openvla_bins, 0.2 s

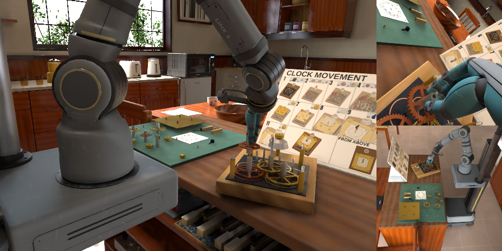R 159 32 698, -3 93 36, 31 -33 89, 4, tips 13 29 105, 21 48 106, 5 44 104. Base. Camera 323, 1 -97 -26

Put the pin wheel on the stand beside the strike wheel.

128 132 129 128 128 128 0 128 128 128 128 128 128 128 128 128 128 128 128
